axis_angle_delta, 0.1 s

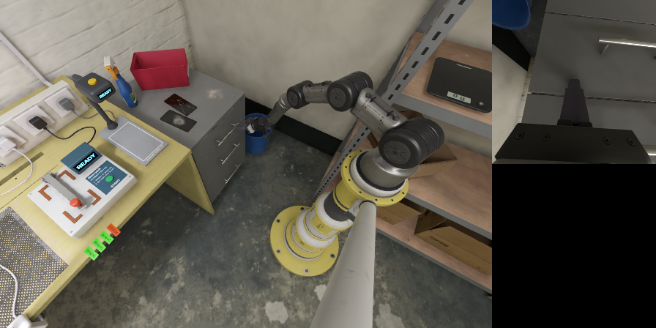R 635 -52 154, 74 17 -64, -23 97 0, 0. Camera 49 453 1044, 37 -36 -86, -69 -72 0

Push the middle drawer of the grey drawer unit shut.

position: -1.2 -0.3 0.3; rotation: -0.12 -0.98 -0.17 0.1
